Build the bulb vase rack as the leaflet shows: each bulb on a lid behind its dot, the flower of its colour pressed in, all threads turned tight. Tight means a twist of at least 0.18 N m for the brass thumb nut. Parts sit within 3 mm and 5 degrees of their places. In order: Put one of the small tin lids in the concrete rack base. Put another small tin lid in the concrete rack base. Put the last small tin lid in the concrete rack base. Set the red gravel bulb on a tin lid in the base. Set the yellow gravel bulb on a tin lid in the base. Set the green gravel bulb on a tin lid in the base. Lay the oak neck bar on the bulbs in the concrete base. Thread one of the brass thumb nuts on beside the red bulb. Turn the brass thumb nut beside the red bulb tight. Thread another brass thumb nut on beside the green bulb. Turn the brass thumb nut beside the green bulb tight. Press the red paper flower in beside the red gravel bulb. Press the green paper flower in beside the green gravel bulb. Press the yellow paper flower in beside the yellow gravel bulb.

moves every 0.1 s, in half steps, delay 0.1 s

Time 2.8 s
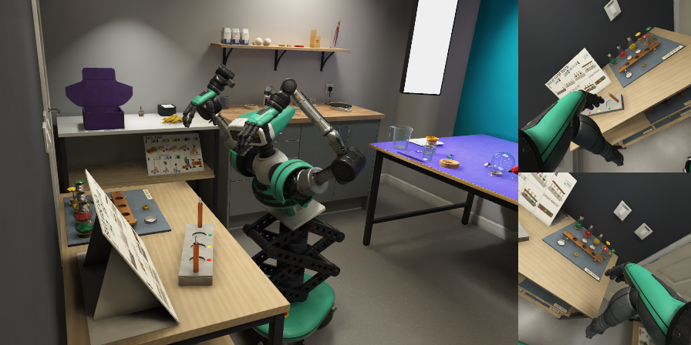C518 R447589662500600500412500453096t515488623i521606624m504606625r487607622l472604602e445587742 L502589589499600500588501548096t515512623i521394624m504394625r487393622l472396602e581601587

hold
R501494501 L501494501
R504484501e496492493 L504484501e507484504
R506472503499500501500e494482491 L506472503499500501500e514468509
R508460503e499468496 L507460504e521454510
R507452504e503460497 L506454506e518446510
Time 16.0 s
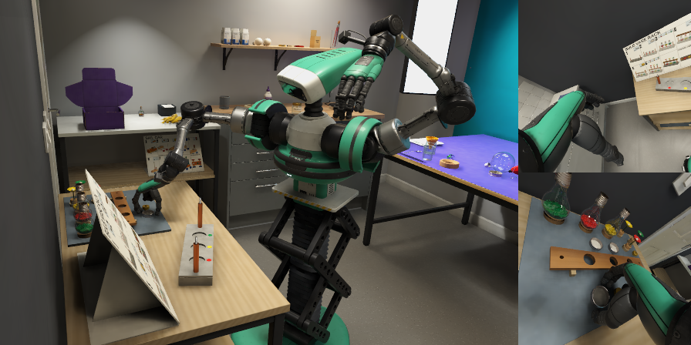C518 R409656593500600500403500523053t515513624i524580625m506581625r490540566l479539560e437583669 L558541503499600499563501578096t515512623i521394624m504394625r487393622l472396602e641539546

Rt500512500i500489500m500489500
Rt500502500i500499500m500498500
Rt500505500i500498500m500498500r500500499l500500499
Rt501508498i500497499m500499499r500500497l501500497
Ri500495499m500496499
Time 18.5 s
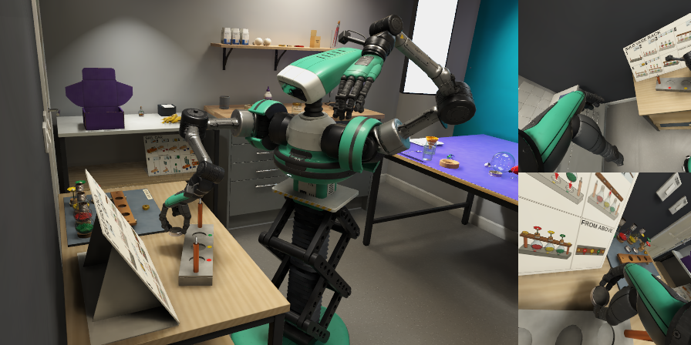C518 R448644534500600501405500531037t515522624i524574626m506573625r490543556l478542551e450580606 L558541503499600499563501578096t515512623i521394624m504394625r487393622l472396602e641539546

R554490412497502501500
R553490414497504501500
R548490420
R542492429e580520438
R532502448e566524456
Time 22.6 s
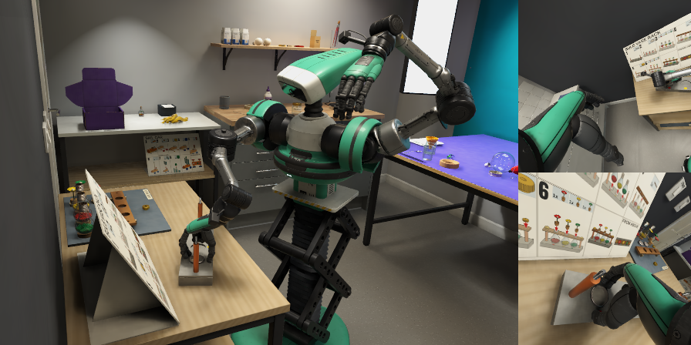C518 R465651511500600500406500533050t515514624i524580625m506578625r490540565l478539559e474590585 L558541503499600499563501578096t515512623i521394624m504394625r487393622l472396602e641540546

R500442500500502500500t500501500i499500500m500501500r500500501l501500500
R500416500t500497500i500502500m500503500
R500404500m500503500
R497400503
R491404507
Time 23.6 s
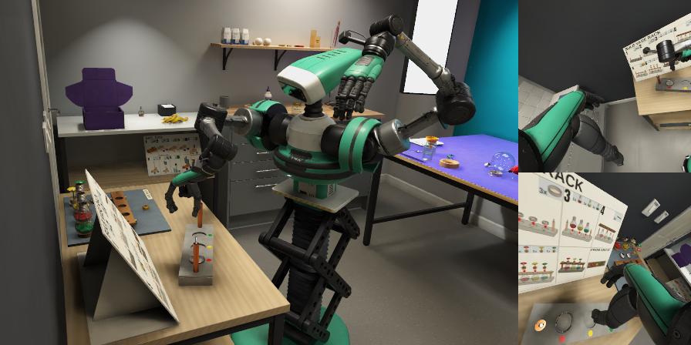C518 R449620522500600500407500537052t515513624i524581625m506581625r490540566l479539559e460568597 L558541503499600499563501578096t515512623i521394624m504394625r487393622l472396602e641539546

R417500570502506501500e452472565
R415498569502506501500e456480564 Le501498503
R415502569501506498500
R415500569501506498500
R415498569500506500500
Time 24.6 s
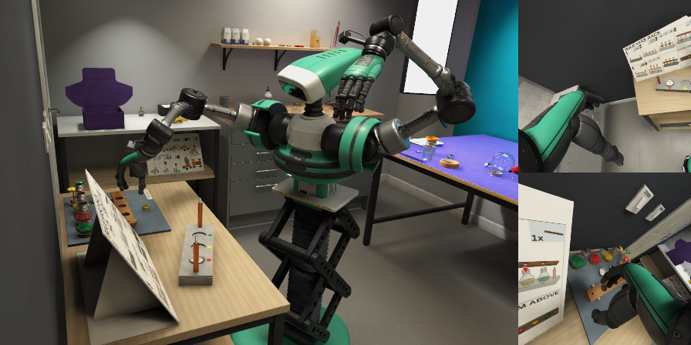C518 R403619558500600500412500547052t515513624i524581625m506581625r490540566l479539559e441565630 L558541503499600499563501578096t515512623i521394624m504394625r487393622l472396602e641539546

R415500569502506501500
R415500569500506500500
R418500568500506500500
R421506565499506502500
R429516557501506503500
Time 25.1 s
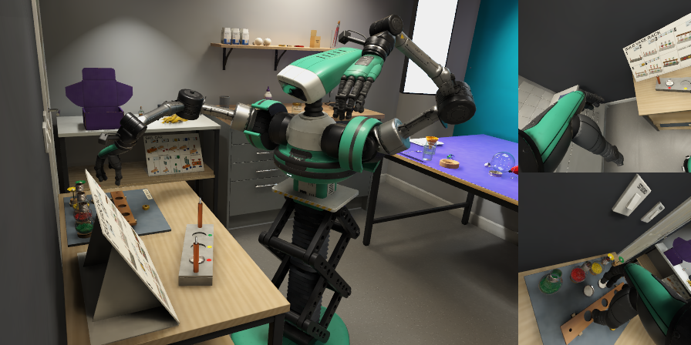C518 R380620575500600500414500551052t515513624i524581625m506581625r490540566l479539559e438567640 L558541503499600499563501578096t515512623i521394624m504394625r487393622l472396602e641539546

R452546539
R477576519
R493590506
R500586500
R503574499
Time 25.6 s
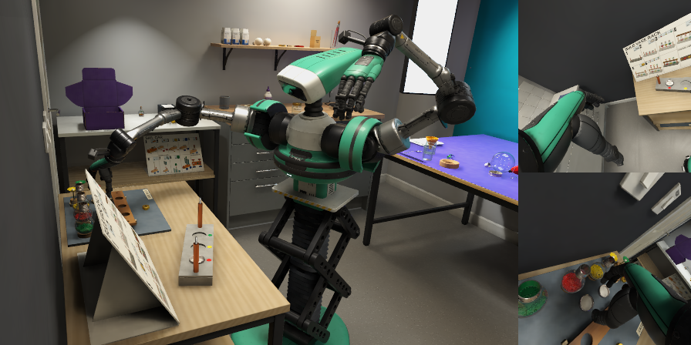C518 R373639580500600501415500553052t515513624i524581625m506581625r490540566l479539559e436575640 L558541503499600499563501578096t515512623i521394624m504394625r487393622l472396602e641539546

R502560501
R502534501
R500512500
R500500500
hold
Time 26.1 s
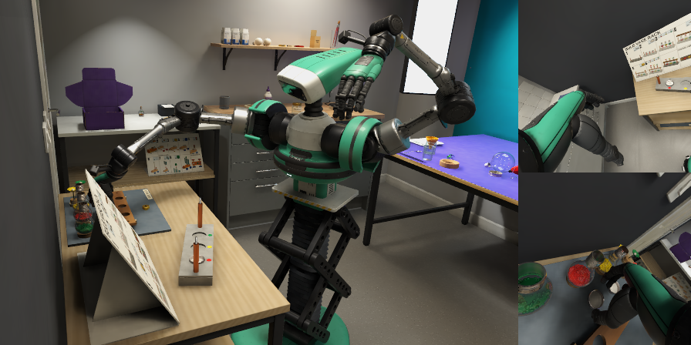C518 R373647580500600500415499553052t515513624i524581625m506581625r490540566l479539559e436578639 L558541503499600499563501578096t515512623i521394624m504394625r487393622l472396602e641539546

R501500503
R501510509
R500520515
R501530513
R500534506
R499530502
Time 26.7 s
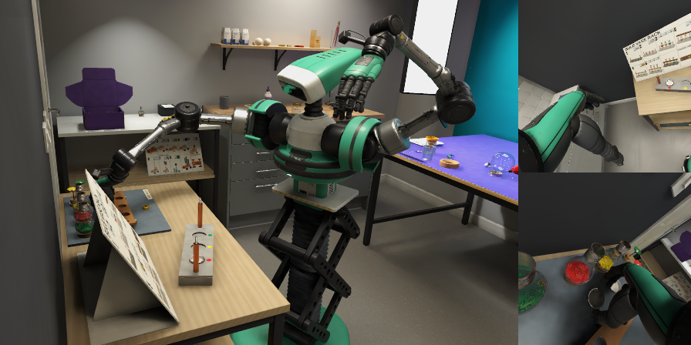C518 R373653583500600500415499553052t515513624i524581625m506581625r490540566l479539559e436581641 L558541503499600499563501578096t515512623i521394624m504394625r487393622l472396602e641539546

R500522500
R500512500
R502504501
hold
hold
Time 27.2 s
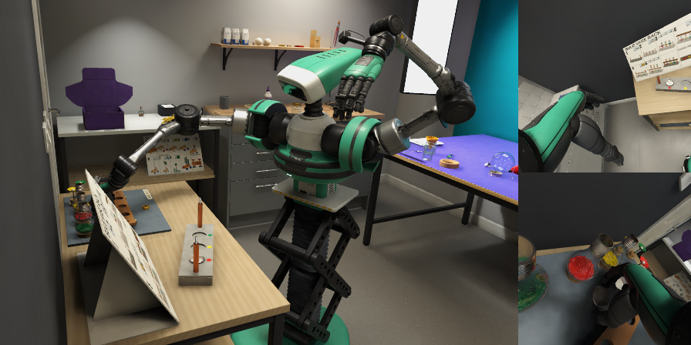C518 R373656583500600500415499553052t515513624i524581625m506581625r490540566l479539559e436582640 L558541503499600499563501578096t515512623i521394624m504394625r487393622l472396602e641539546

Rt500503500i500497500m500498500
Rt500509500i500492500m500492500
Rt500502500i500498500m500498500
Rt500506500i500498500m500498500r500500499l500500499
Rt500501500i500497500m500498500r500500501l500500501
Rt500504500i500495500m500495500
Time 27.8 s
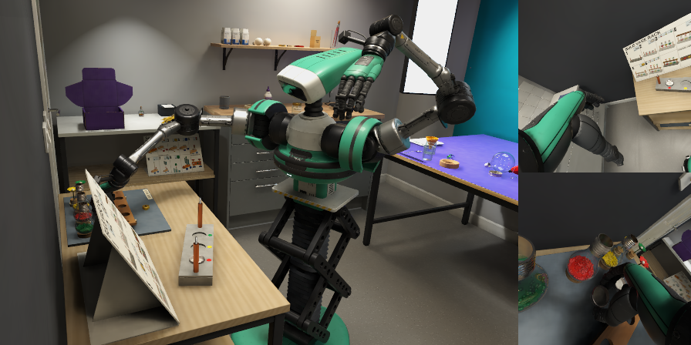C518 R373656583500600500415499553041t515520624i524576626m506576625r490540565l479539559e436582640 L558541503499600499563501578096t515512623i521394624m504394625r487393622l472396602e641539546

Rt500504500i500495500r500500501l500500501
Rt500499500i500500499m500495500
Rt500503499i500498499m500499499r500500499l500500499
R500500500t500508498i499496499m500498499r500500497l500500497
R500498500t500508499i499497500m500500499l501500497
R500486500t500506500m500499500r500500497
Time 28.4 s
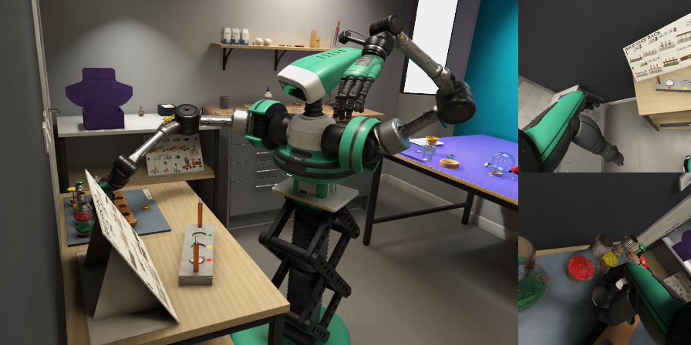C518 R373656583500600500415499553037t515521624i524573625m506573625r490540565l479539558e436582640 L558541503499600499563501578096t515512623i521394624m504394625r487393622l472396602e641539546

R500468500i500496500m500498500r500500497l501500497
R500450500r500500497
R500436500t501505499r500500497
R500420500r500501498l500501498
R500406500
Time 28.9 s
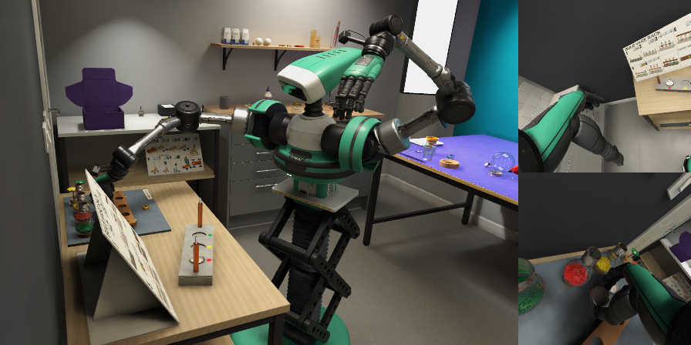C518 R373644583499600500415499553037t515521625i524573626m506573625r490540560l479539555e436577643 L558541503499600499563501578096t515512623i521394624m504394625r487393622l472396602e641539546

R501396498
R509398495t501506499r499501499l500501499
R532424481t501505499e506464496 Le499500502
R559454462t501506499r500501499
R580480448t501507499i499495499m500497499r500501499
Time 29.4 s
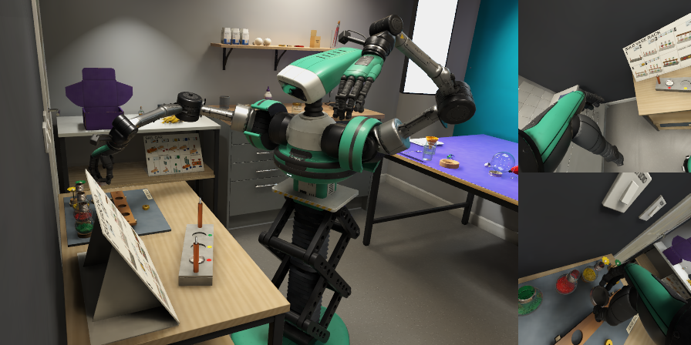C518 R378621580499600500415499553037t515521624i524573626m506573625r490541559l478541553e437568643 L558541503499600499563501578096t515512623i521394624m504394625r487393622l472396602e641539546

R589494441t500508499r500501498l500500499
R595500437
R597502438t501509499i499494499m500497499r500501498l500501499
R597500438l500501499
R597500438499500497500
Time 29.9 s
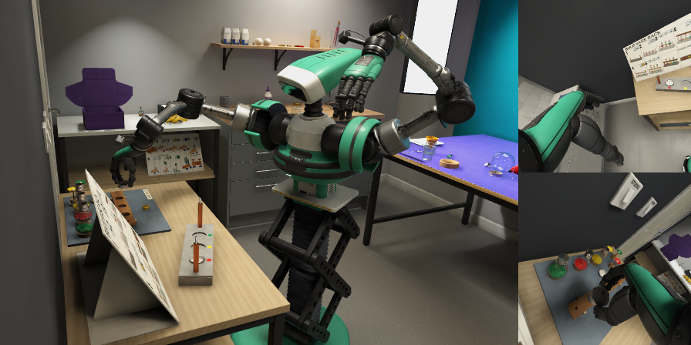C518 R403620565499600501415499553037t515521624i524573625m506572625r490543557l478542552e439566634 L558541503499600499563501578096t515512623i521394624m504394625r487393622l472396602e641539546

R597500438e518484445
R597502438e525476439
R597500438e533470436
R596498440e540466434
R596500440t500508499i500495499e545472432
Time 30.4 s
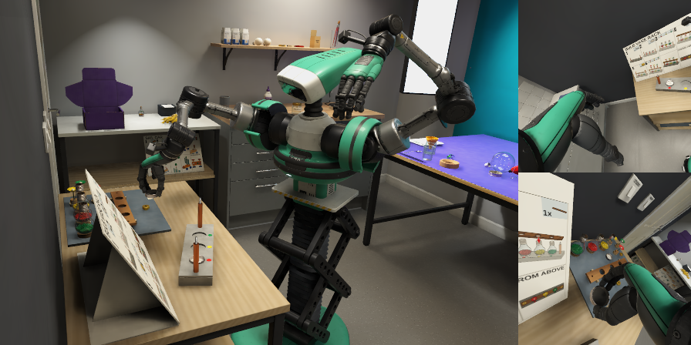C518 R429620549500600500415500553037t515521625i524573625m506572625r490543556l478542551e447560618 L558541503499600499563501578096t515512623i521394624m504394625r487393622l472396602e641539546

R595496437i500494499e550478432
R594500439t500509498e549492434
R593502441t501509498m500497500e549504434
R585510446e547512437
R573528454
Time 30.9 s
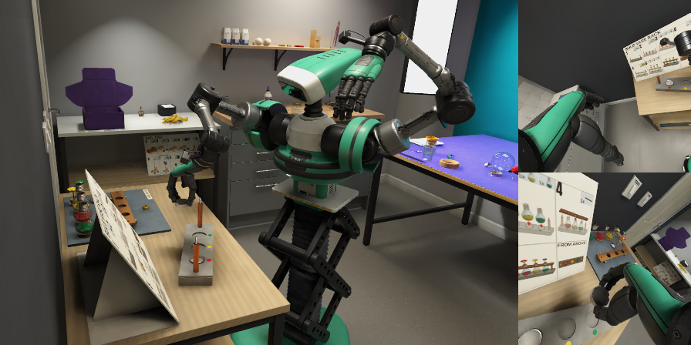C518 R455620534500600501415500553036t515521624i524573625m506572625r490543556l478542551e461558601 L558541503499600499563501578096t515512623i521394624m504394625r487393622l472396602e641539546

R544560473
R517586490
R501594498
R497584501t501507499i499495499m500498499
R499566502t501508499m500497499
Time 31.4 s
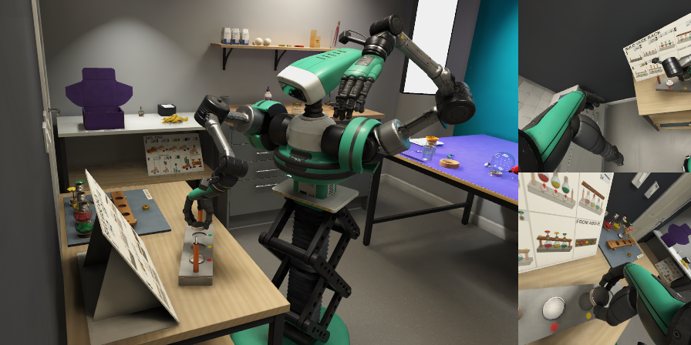C518 R463639529500600501415500553036t515521624i524573625m506572625r490543556l478542551e464568594 L558541503499600499563501578096t515512623i521394624m504394625r487393622l472396602e641539546

R502550501t501509499i499494499
R502528501t501506499i499496499m500498499
Rr500499501l501499501
Rm500499500r500499502
hold
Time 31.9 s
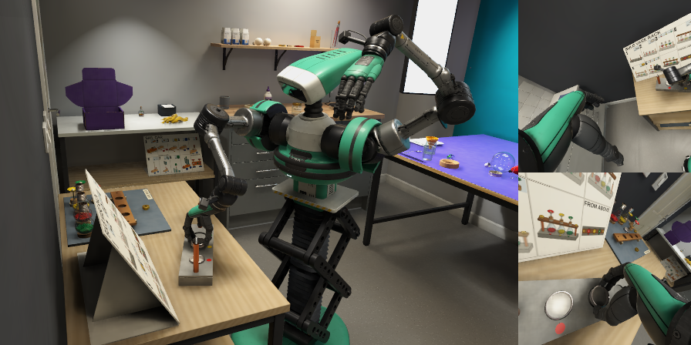C518 R463648529500600500415500553037t515520624i524573625m506572625r490542557l478542552e464572593 L558541503499600499563501578096t515512623i521394624m504394625r487393622l472396602e641539546

R500500500
R499506502
R498512504
R498508504
hold
